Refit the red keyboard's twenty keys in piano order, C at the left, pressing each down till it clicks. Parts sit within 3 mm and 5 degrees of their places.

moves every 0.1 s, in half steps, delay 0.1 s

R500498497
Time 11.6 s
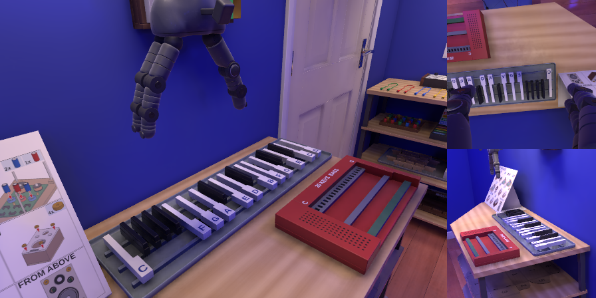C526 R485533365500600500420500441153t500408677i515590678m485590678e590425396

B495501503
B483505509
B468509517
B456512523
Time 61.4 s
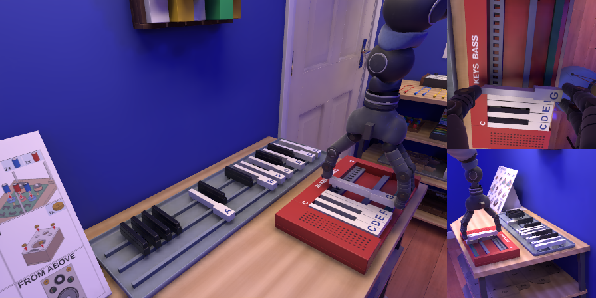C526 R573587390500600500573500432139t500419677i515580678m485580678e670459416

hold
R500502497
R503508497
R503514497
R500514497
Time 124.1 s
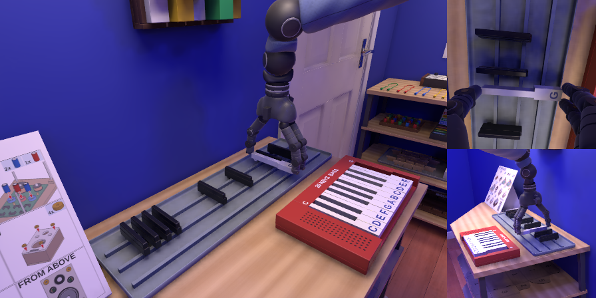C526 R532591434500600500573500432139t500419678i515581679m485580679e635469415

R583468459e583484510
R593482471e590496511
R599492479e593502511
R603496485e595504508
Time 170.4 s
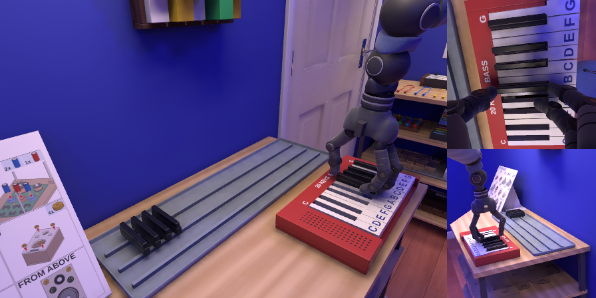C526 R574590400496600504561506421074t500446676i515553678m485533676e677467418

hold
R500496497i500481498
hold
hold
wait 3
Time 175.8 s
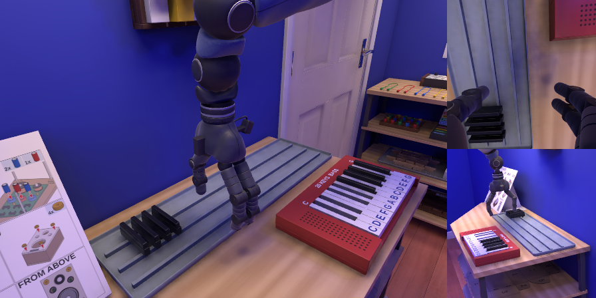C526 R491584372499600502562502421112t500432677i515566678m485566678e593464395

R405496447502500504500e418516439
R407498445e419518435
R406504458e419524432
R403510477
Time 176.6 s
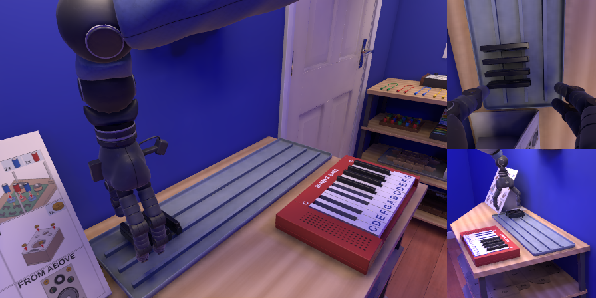C526 R452588360498600503561504421112t500432677i515566678m485566678e560474368

R487504518
R496502507
hold
hold
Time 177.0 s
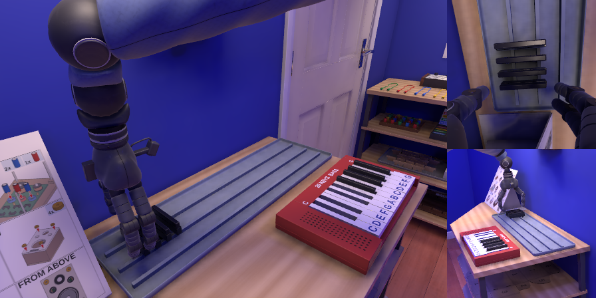C526 R448590365497600504561504421112t500432677i515566678m485566678e557476366

hold
R501512496t500509500i500492500m500491500
R501526493t500512500i500488500m500487500
R503522494t500511500i500488500m500487500
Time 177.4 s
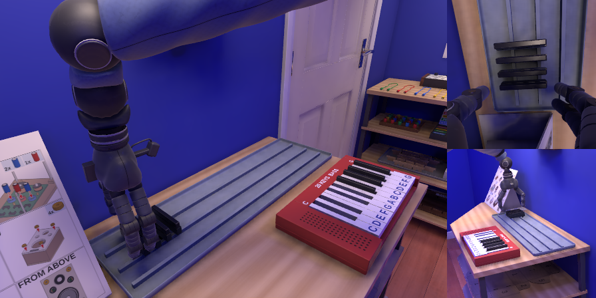C526 R448591364497600504562505421109t500433677i515565678m485565678e557477366

Rt500507500i500488500m500487500
R501496499t500504500i500495500m500495500
Rt500492500i500501500m500495500
Rt500498500i500497500
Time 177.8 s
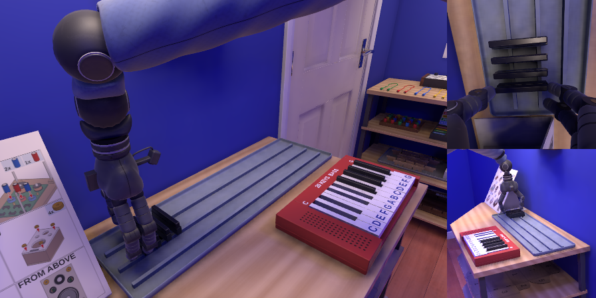C526 R448594364497600504562505421086t500443677i515553678m485549678e557479367

Rt500507500i500490500m500492500
R500496497t500521498i500482498m500485498
R500494497t500521498i500482498m500484498
R501484499t500521498i500479497m500486498
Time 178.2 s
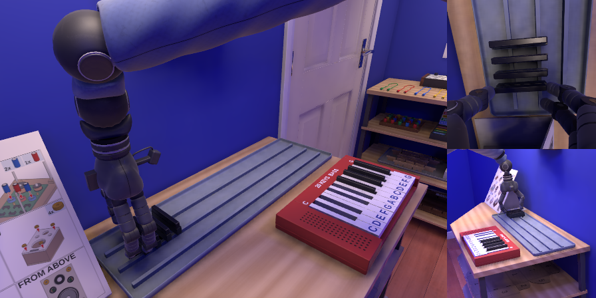C526 R448594364497600504561505421081t500444677i515551678m485542678e557479367

R504474496t500521498i500475497m500491499
R516466482t500518498i500477497
R532462470t500515499i500479498m500500501
R552454461t500511499i500481499m500504501
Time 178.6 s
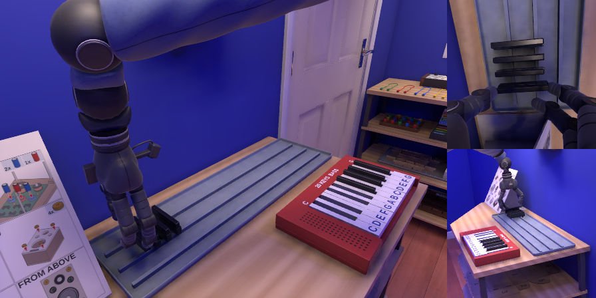C526 R449590363497600504561505421071t500447676i515553678m485528676e558476367

R569450460t500508500i500483499m500506501e547458537
R586464483t500507500i500484499m500506501e562460551
R595480511t500506500i500485499m500505501
R602492527t500510499i500481498m500501500
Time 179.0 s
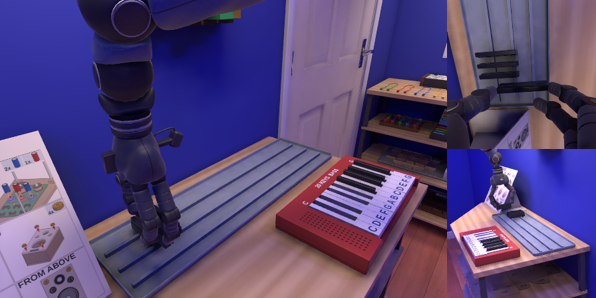C526 R463581356496600505561506421075t500446677i515553678m485533677e569466376

R600496536t500514499i500478498m500496499
R598496537t500517498i500477497m500494498
R597496536m500495499e581492557
R600498536t500516499i500480498m500498500e583492554
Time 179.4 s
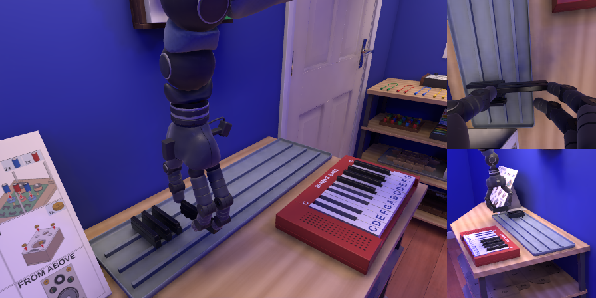C526 R484580363496600504562506421074t500446677i515552678m485531676e587463390

R600498536t500513499i500481498m500501501e585496552
R597498536499498499500t500512500i500482499m500503501e587496549
R597498536t500510500i500483499m500503501
R598496537t500509500i500484499m500503501
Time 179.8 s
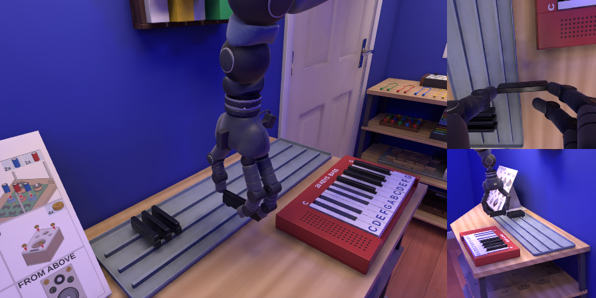C526 R505580371496600504562506422073t500446676i515553678m485531677e606461401

R598496537t500510499i500482498m500502500
R597496536t500512499i500480498m500500499e589500532
R597498533t500513499i500479498m500499499e591498528
R595496535
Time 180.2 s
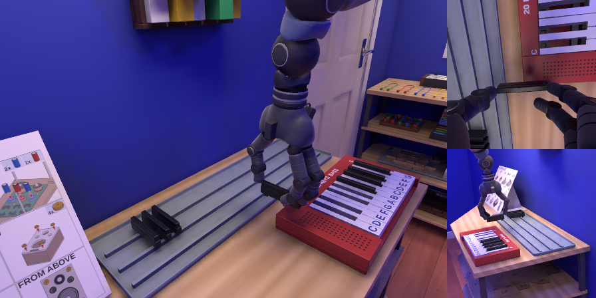C526 R526580380496600504562505422075t500446677i515553678m485533677e627460410

R597496536m500499500
R597496536
R598498535e601504516
R598498535
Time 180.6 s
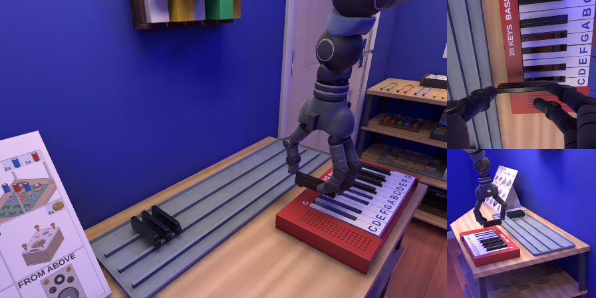C526 R547580388496600504562505422074t500446677i515553678m485532676e649461415

R595498535
R578508530
R556514521i500481498
R530516508
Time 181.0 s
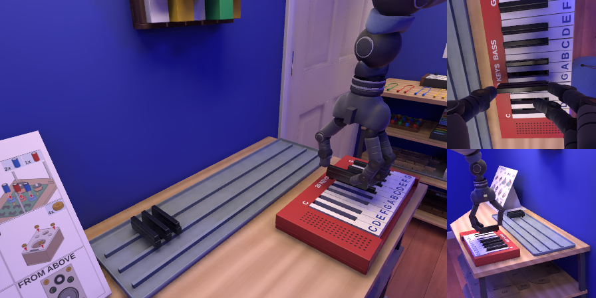C526 R566581395496600503562505422074t500446677i515553678m485531676e670463417

R511514502
R503508500
R501500499501500499500
hold
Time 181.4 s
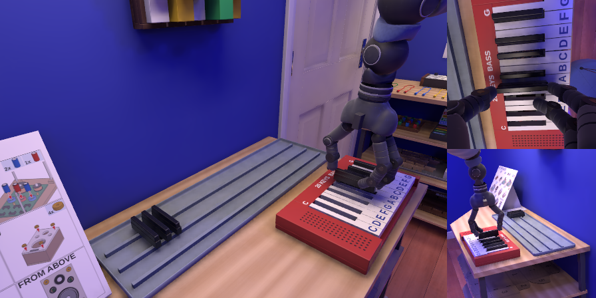C526 R571584397497600503562505422074t500446677i515553678m485531676e674466418

hold
R498498496
R495500493501500501500
R495500490503500503500
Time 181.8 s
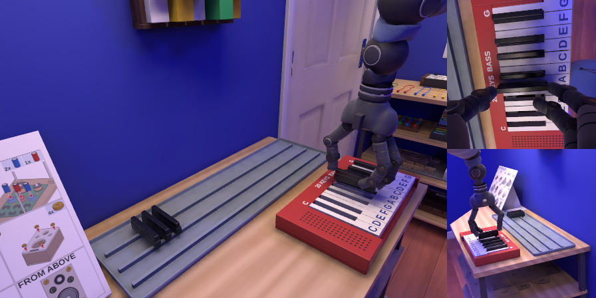C526 R571584397497600504562505422074t500446677i515553678m485531676e673466418

R494500489504502504500e504500501
R495500488503502506500e501500499
R495504490
R498506496501500501500
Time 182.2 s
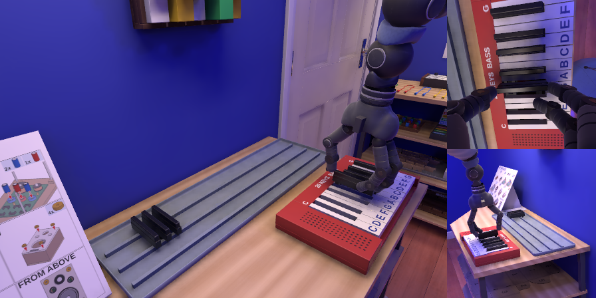C526 R569585395494600506561509421074t500446677i515553678m485531676e673465418

R499508499
R500508497
R501506496
R501504496
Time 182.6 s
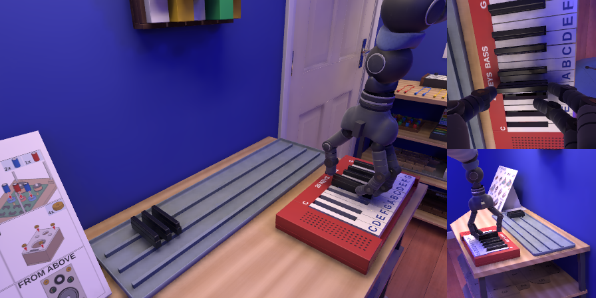C526 R569587395494600507561509421074t500446677i515553678m485531676e672466418

R500504497499500499500
R499506499497500497500
R499508499496500496500
R499506499497500494500
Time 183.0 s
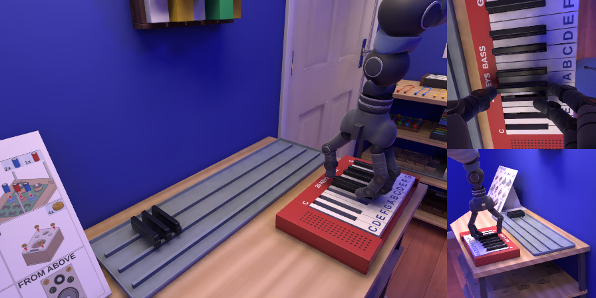C526 R569589395495600505561507421074t500446677i515553678m485531676e671467419

R500504497
hold
R500500497
R500496497t500512499i500482498m500501500
hold
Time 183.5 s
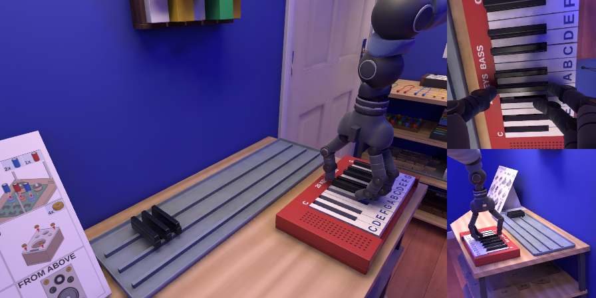C526 R569590395498600504561504421074t500446677i515553678m485531676e669468419

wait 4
Rt500506500i500490500
Rt500501500i500499500
Rt500498500i500501500m500502500
Rt500497500i500502500m500503500
Rt500496500i500503500m500505500
Rt500492500i500508500m500513501
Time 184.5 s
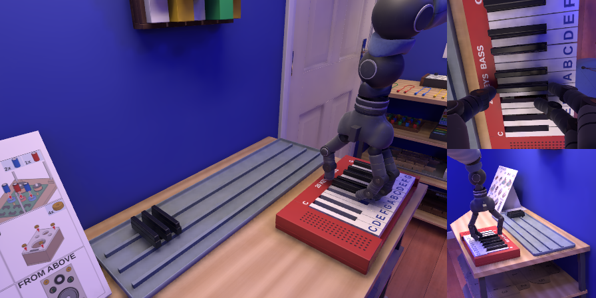C526 R569590395497600504561505421078t500444677i515555678m485534676e669468419

Rt500492500i500509500m500524501
Rt500496500i500505500m500522501
Rt500501500
Rt500502500m500507500
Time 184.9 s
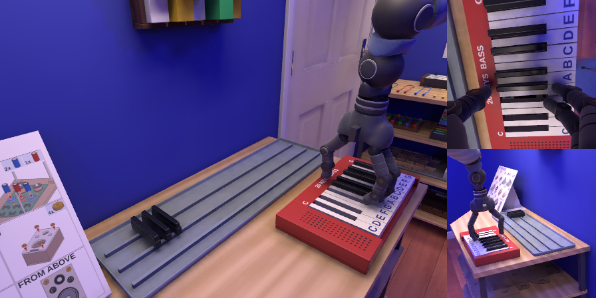C526 R569590395497600504561505421100t500436677i515562679m485554678e670468419

R500488497
R500468497
R489462509499500499500i500499500
R470476527493498496500
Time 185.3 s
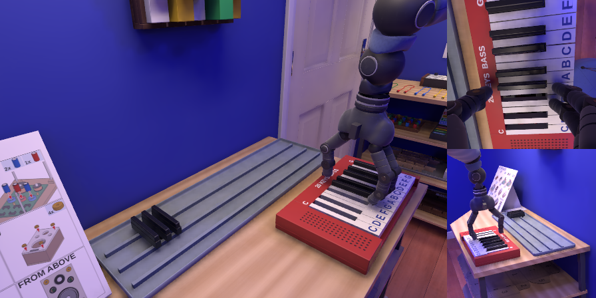C526 R569587395497600504561505421102t500438677i515562679m485561678e670467418

R455492541491498495500
R451502548e457502499
R461508537
R477516520
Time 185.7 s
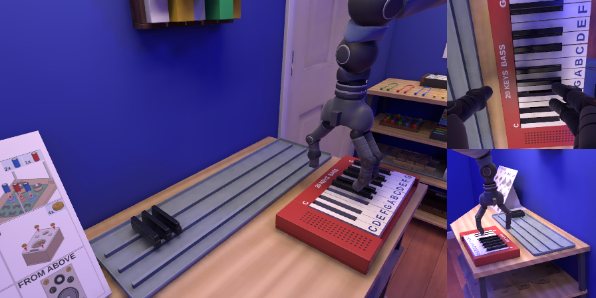C526 R561585403500600499562499422101t500438677i515562678m485561678e664466418

R493518505
R499514499503500503500
R500510497i500499500
R500514497504500504500i500498500
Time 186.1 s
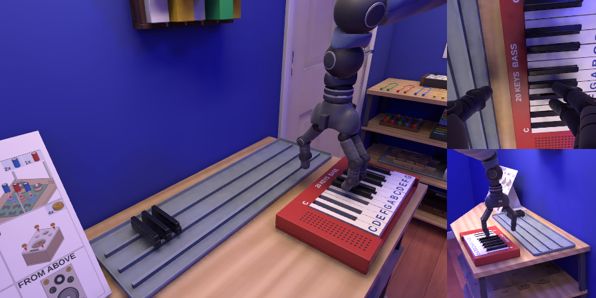C526 R558588406500600499562499422102t500438677i515563678m485561678e661467419

hold
R500512497504500504500i500497501
Ri500496502
hold
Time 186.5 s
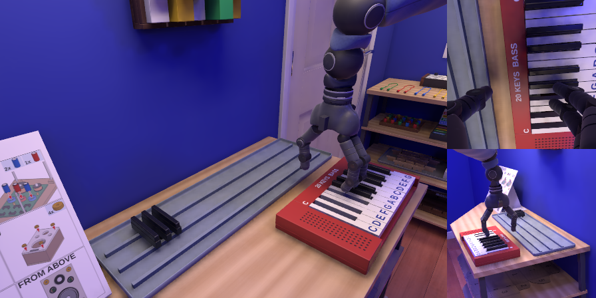C526 R558588406500600500563499422102t500438677i515563677m485561678e660468419

Ri500495502
R501502499t500494500i500501503m500506500
R501484499502500504500i500502503
R490476491500500503500
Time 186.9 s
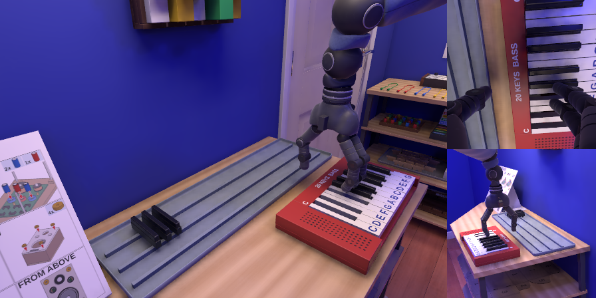C526 R558588406501600499563499422106t500435677i515564678m485564678e660467418

R466478478i500502500
R440486465503502503500i500501499e443490492
R418492456e417490487
R407494451e406496485
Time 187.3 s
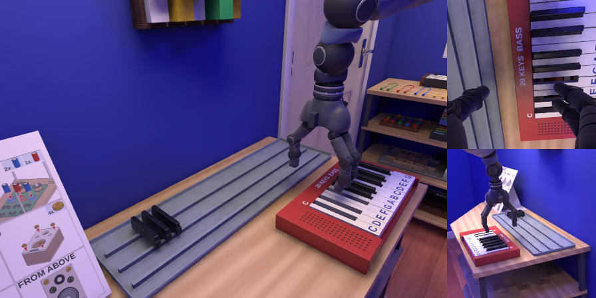C526 R549585401500600500562500422112t500432677i515566679m485566678e654465417

R404496448501500501500e403502482
R405496450e405504479
R405496450503500503500e407504475
R405496450e407506472
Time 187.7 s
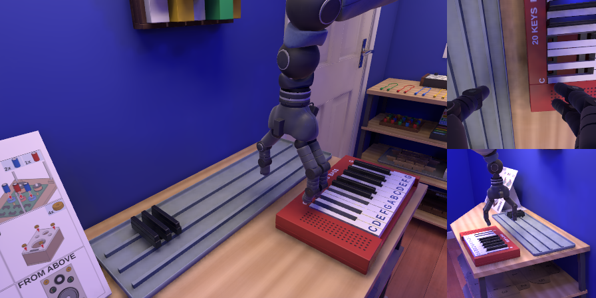C526 R529584391500600500562501422112t500432677i515566679m485566678e633464413

R407498448e409508469
R404498448e408508465
R404498448503500503500
R404496448
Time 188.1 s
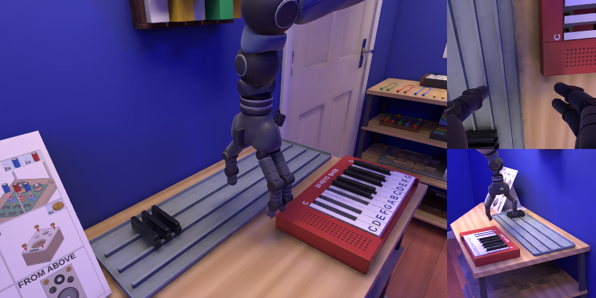C526 R508585381499600501562501422112t500432677i515566679m485566678e612464406

R407498448
R405498450e415512451
R405498450502500504500e415508445
R404496448
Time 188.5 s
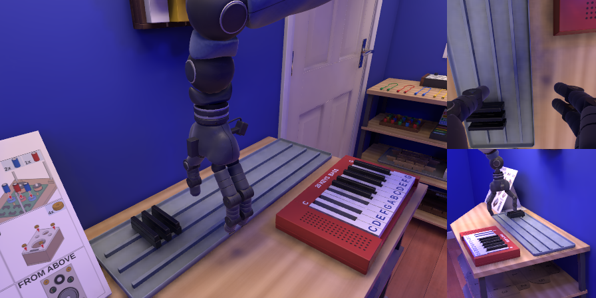C526 R488585371498600502562503422112t500432677i515566679m485566678e593466396

R405496450
R406504461503502503500
R403514482
R411520506
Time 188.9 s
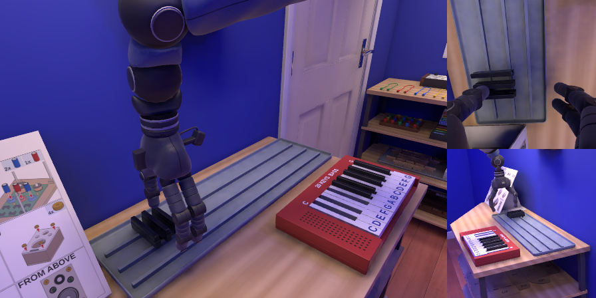C526 R467585362498600503561504421112t500432677i515566679m485567678e575469383

R431524526
R455522532
R473514527
R488508516
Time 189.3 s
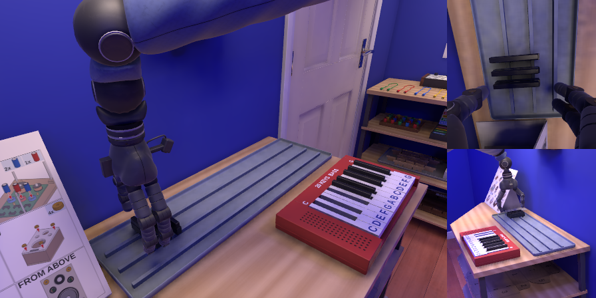C526 R453590367497600503561504421112t500432677i515566679m485567678e563476373

R496502504
hold
hold
hold
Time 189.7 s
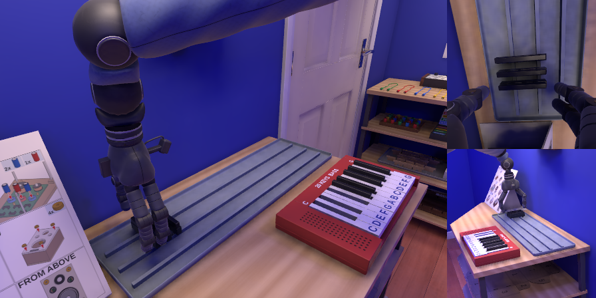C526 R452591369497600504561505421112t500432677i515566679m485567678e562477372

R500510497t500509500i500493499m500491500
R501520496t500512500i500490499m500488500
R501518496t500511500i500489500m500488500
Rt500506500i500488500m500488500
Rt500504500i500489500m500495500
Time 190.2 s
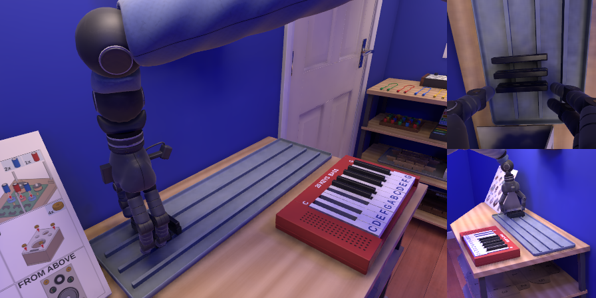C526 R452595369497600504561505421092t500442677i515558678m485556678e562479372

Rt500492500i500501500m500495500
Rt500498500i500498500
Rt500508500i500493500m500492500
Rt500513499i500489499m500490499
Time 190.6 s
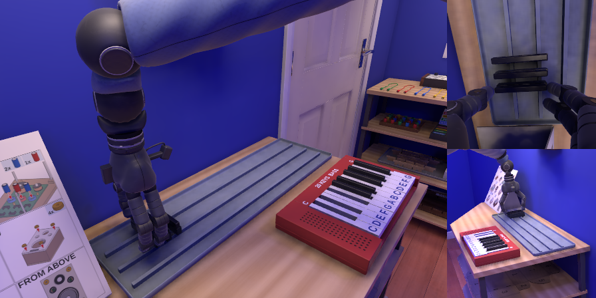C526 R452594369497600504561505421090t500439677i515553678m485549678e562479373

R501494499t500513499i500488499m500490499
R501484499t500513499i500485499m500491499
R503474494t500514499i500482498m500493499
R515466481t500515499i500481498m500494499e508476500
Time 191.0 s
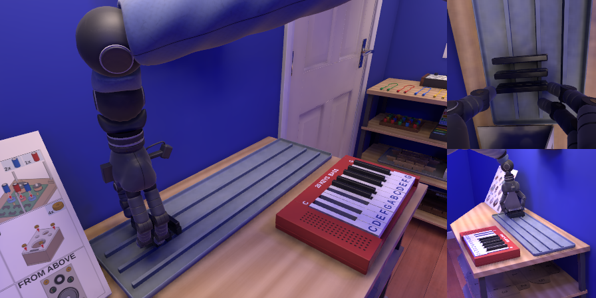C526 R453593369497600504561505421078t500445677i515552678m485539677e562478373

R531462469t500516499i500480498m500495500
R552454461t500517499i500478498m500496500
R569452463
R585464480t500517498i500478498m500497499
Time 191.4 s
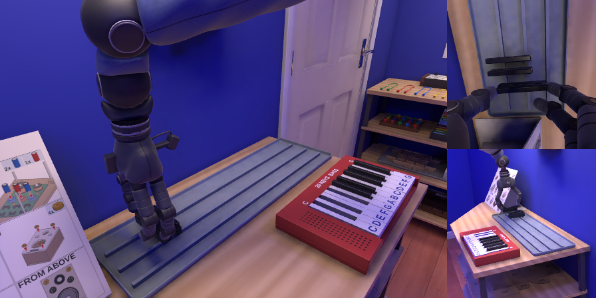C526 R459586363496600504561506421074t500446677i515553678m485532676e567471376

R598478505t500515499i500480498m500499500
R602490522t500513499i500481498m500501500
R602496530499498499500t500511499i500482498m500503501e580488561
R601498532t500510499
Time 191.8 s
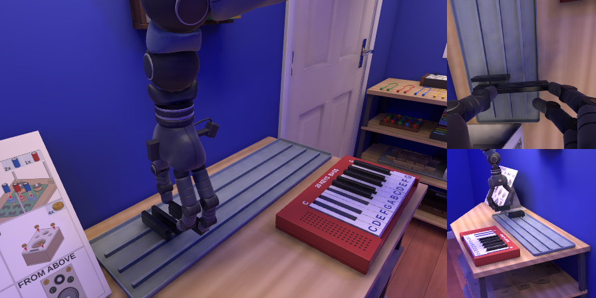C526 R478580363496600504561506421073t500447677i515553678m485530676e583465388

R601496532i500483499m500503501
R601498532m500502500
R598498532i500480498m500501500e582496544
R598498532500500497500
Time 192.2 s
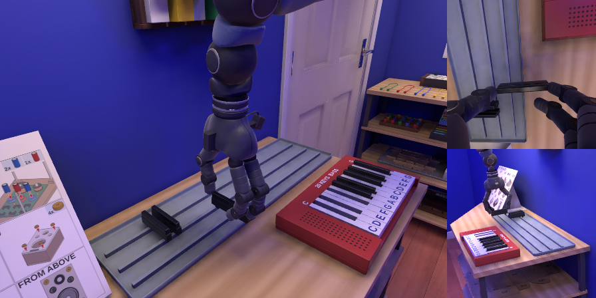C526 R499580370495600504562506422075t500446676i515553678m485534677e602463400

R601496532t500513499i500479498m500499500
R599496530m500498500
R601498532e591502534
R598498532e592500529
